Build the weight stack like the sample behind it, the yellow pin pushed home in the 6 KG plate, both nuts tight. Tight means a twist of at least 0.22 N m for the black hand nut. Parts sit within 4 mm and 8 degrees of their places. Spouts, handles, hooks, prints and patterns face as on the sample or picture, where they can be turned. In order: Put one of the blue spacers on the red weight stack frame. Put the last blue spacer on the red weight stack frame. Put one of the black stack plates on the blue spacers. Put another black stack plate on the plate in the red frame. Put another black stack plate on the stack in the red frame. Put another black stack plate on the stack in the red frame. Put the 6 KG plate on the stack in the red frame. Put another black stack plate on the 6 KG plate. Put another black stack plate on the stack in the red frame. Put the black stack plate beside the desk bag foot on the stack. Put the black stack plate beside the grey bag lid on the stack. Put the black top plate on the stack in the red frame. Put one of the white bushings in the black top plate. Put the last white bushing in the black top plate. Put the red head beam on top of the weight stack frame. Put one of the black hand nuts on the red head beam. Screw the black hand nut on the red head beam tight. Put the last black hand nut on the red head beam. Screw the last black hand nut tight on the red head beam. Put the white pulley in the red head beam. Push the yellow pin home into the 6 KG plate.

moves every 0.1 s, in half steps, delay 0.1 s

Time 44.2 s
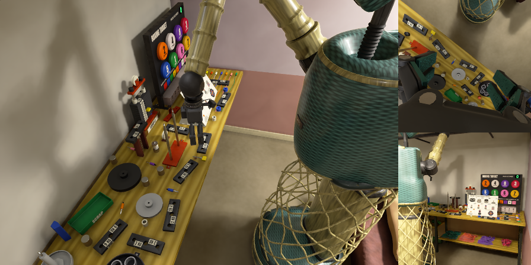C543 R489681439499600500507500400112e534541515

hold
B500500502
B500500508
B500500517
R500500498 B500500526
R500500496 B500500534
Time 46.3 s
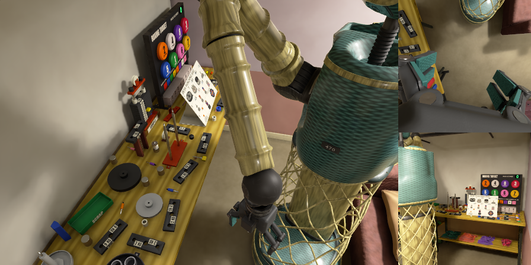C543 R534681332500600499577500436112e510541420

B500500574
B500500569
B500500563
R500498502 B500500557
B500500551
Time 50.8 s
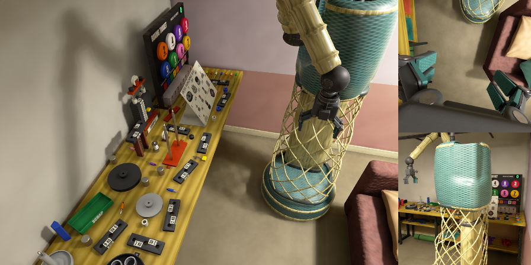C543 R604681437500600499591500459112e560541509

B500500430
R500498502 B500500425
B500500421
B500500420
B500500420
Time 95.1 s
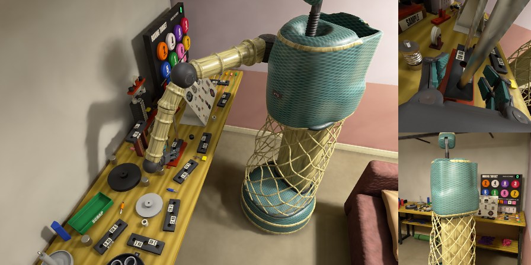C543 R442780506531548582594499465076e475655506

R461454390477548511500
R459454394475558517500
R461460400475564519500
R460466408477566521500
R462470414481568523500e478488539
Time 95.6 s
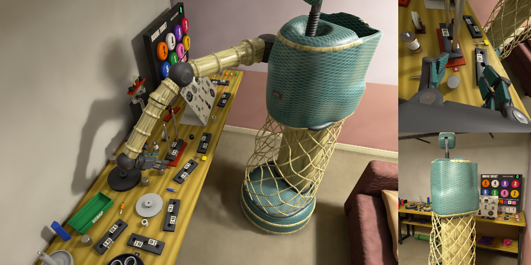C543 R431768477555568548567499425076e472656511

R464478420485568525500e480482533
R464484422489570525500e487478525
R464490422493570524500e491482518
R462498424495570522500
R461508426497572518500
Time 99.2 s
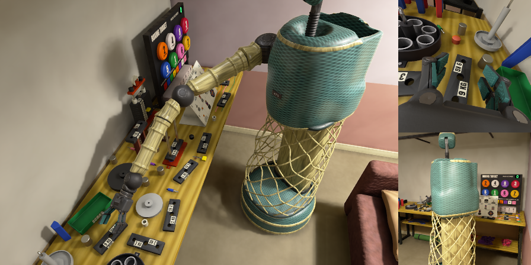C543 R381779393453551428416499554076e470694522

R502508500
R502522500500502500500
R502536500
R500542498
R500540500
R500528500
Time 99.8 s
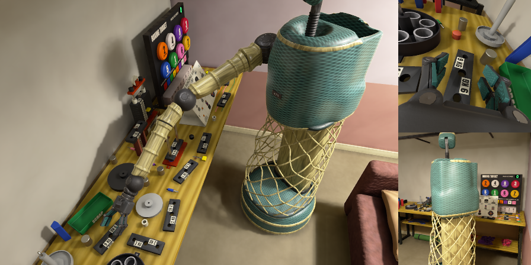C543 R382786393453551428416499554076e473700519

R502518500
hold
hold
hold
R500498500500500498460
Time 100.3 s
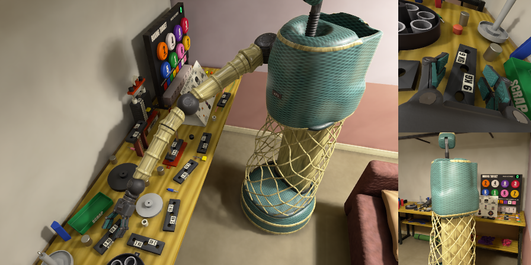C543 R382791393453551428416499554076e476704517

R500500500500500498460
R500498500500500500460
R502500500500500500460
R500500500500500500490
R500500500500500500490
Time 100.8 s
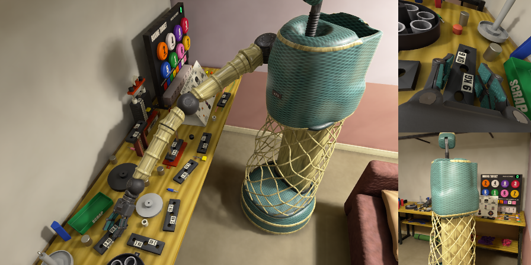C543 R381791393453551428416500554055e476703516

R502500500500500500490
hold
hold
hold
hold
R502482502500498500500
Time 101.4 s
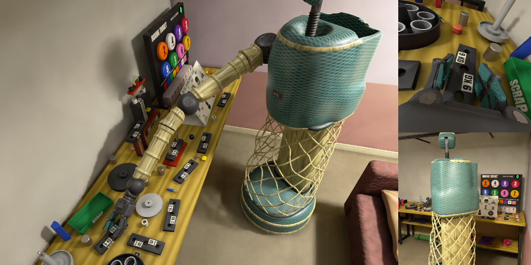C543 R382791393453551428416500554055e475703516

R506462504502494500500
R513428515506482498500
R525406525508470496500
R530394541510460496500
R540398552514452495500
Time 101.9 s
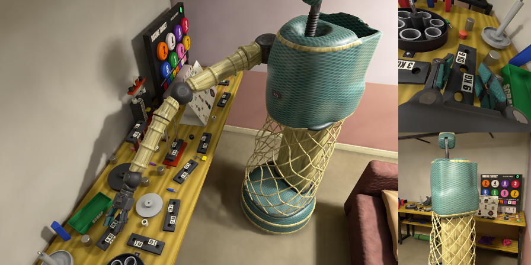C543 R385780396464556425410499543055e468684521

R541398560518446497500
R549396570520438499500e493374522
R556394579520432501500
R560398587520430503500
R560400589518428505500
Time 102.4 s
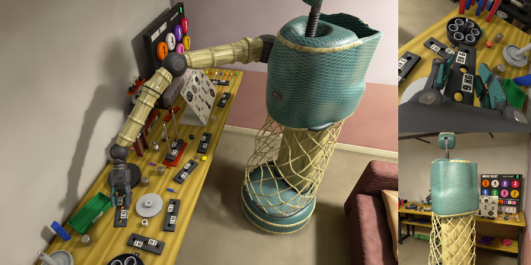C543 R398756414506570429400499491055e465649526

R560406589514428507500
R562410593512428507500
R563414601508430506500
R561416603506430506500
R559420607502428504500
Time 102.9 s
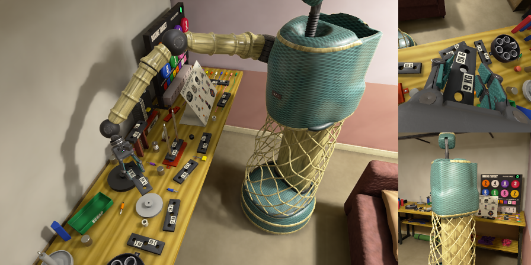C543 R415734438541580456427500432055e468625533

R559426609500426500500
R557432611500426496500
R553436611498426494500
R549442608498424490500
R543450602501424486500e503472528
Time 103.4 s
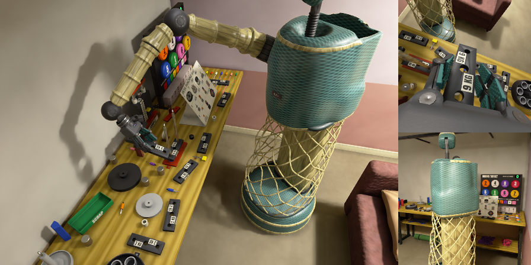C543 R431717467558581492486500401055e471608543

R537456596503426482500
R532462590505426480500
R528468585509428480500
R524474579513428481500
R520478577517428481500
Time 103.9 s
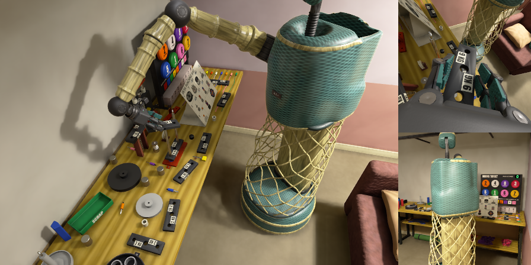C543 R441709493559572537552500415055e473602547

R515488573519428483500e515486481
R511502565521432485500e513492479
R509516555521442489500
R506524532514464493500
R503522514508484496500
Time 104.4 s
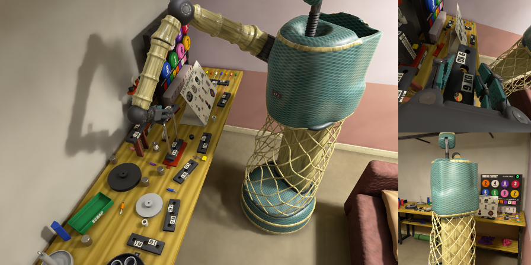C543 R445710512531555577593501463055e477598541

R502512504
hold
hold
R502492498
hold
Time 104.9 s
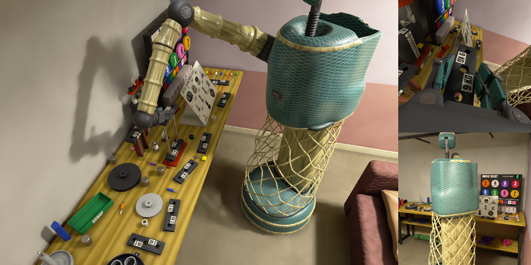C543 R445714514526553581595501469055e477600539

hold
R502494500504498498500
R502492500
R502492498502500500500
hold
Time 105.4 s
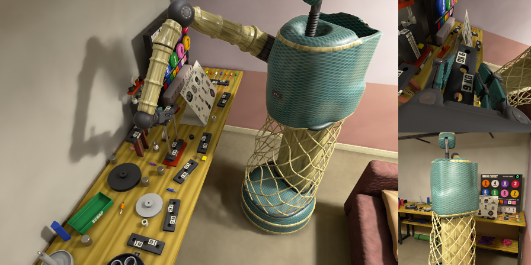C543 R445713514525552582595500470055e477600539

hold
R500506500502500498500
R500516500
R500526498
R500530498e488524493
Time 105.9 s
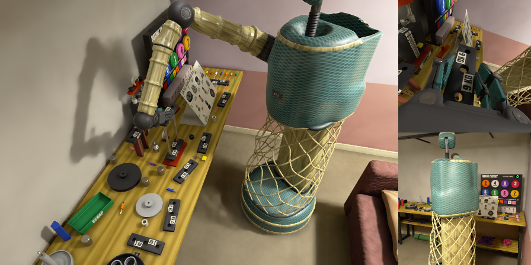C543 R445715514526552581595500470055e476601539

R502534498
R502536500
R502538498
R502542498
R502548500
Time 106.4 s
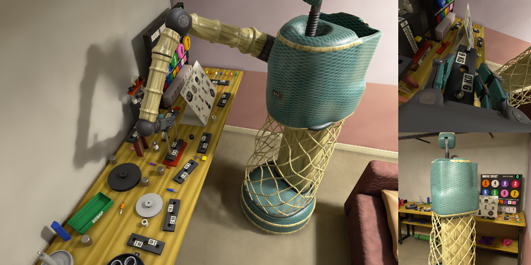C543 R445726514526552581595500470055e474608536

R502550500e486540489
R502550500
R502550498
R502550498
R502550498
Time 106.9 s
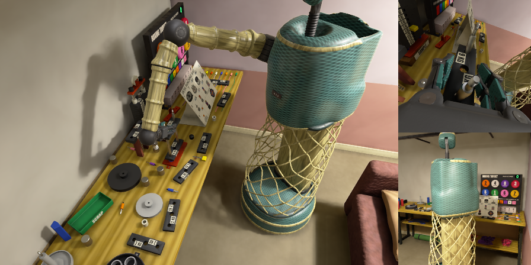C543 R445741514526552581595500470055e470619532

R500550498e488544489
R502550500
R502550500
R502550498
R502550498
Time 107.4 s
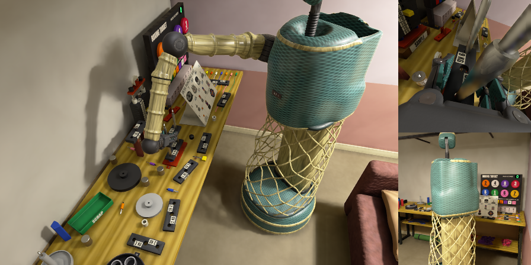C543 R444756514526552581595500470055e468630529

R502550498
R502548500e494544492
R502550500
R500548500
R500544498
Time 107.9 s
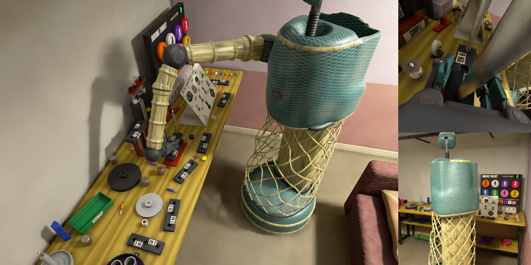C543 R445771514526552581595500470055e466643525

R502530498
R502518498
R502506500
hold
hold
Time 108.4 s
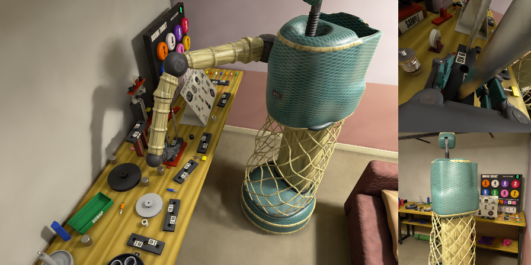C543 R444779514526551582595500470055e466651523

R502500500498500500520
hold
hold
hold
R500498498
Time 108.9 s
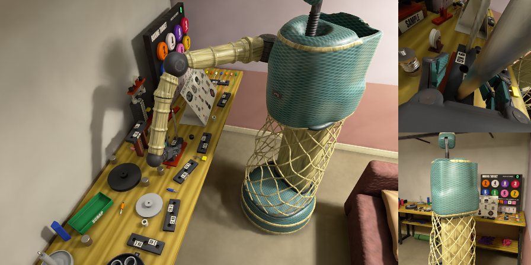C543 R445779514526552582595500470075e466650523

R497494486
R492488468
R489474441e511504479
R490458419e516502469
R500438410e522486463
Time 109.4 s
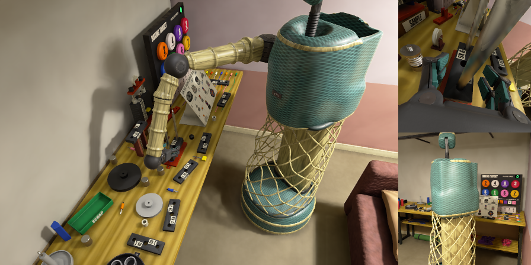C543 R443777507526552581595500470076e467651520

R516424413
R535416434
R554418459
R570432491e514424505
R583450518e509426518
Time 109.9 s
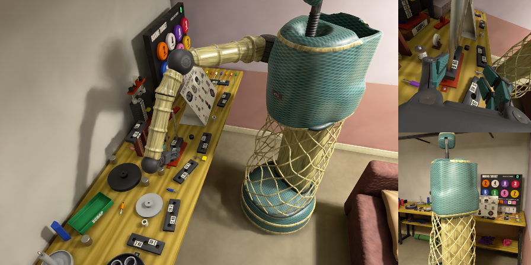C543 R449757488525552581595500470076e474639512

R592466544e505428528
R597478565e502434534
R596482579e502438538
R596482585e502442540
R592476586e504442542
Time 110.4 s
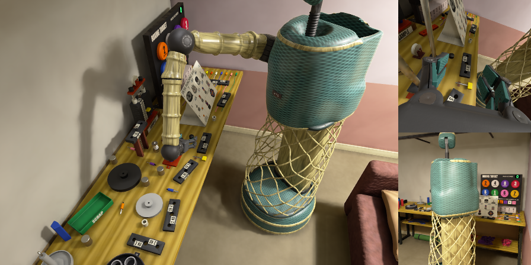C543 R473748500525552582596500471076e476620519

R588472584e506440542
R582466580e506446542
R571466569e508450538
R552474551e507464528
R535482532e503478518
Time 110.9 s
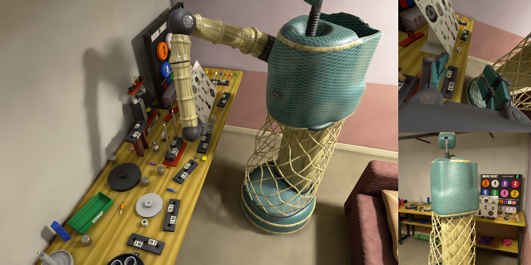C543 R496740521525552581596500470076e478605530

R515490515
R506498506
hold
hold
hold
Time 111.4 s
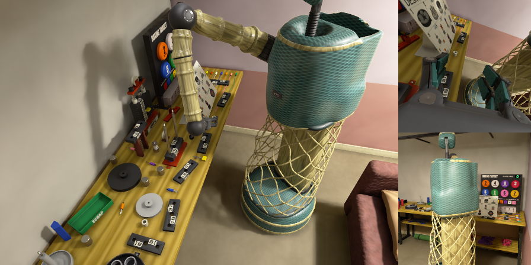C543 R500738525526552581595500470076e479601532

hold
hold
R500502500
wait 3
B500500498
B500500492
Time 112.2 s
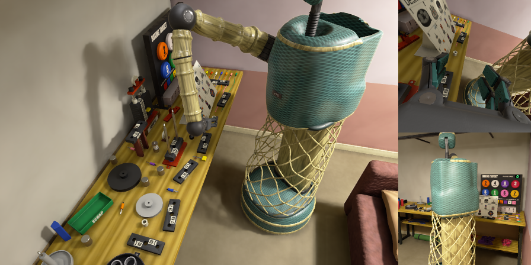C543 R500738525526552581595500470076e479602532

B500500482
B500500472
B500500463
R500498502 B500500455
B500500448
